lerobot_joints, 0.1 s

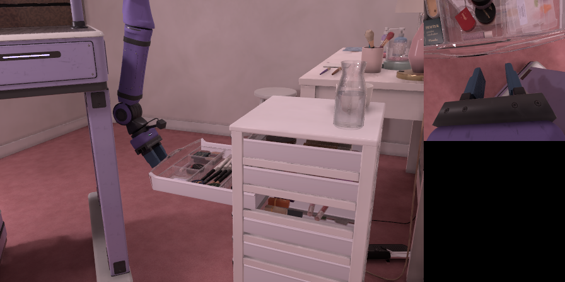R joints -96 92 9 98 -134 47 2, 186 429 37, 36 41 -83, 75 -66 0, 41. Camera 1371 211 504, -89 31 -32, 33 94 -3
{"j1.pos": -95.5, "j2.pos": 92.5, "j3.pos": 9.0, "j4.pos": 98.1, "j5.pos": -134.4, "j6.pos": 47.3, "j7.pos": 1.9, "grip.pos": 44}

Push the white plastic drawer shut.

{"j1.pos": -94.5, "j2.pos": 93.0, "j3.pos": 7.9, "j4.pos": 95.7, "j5.pos": -134.8, "j6.pos": 45.7, "j7.pos": 0.6, "grip.pos": 40}
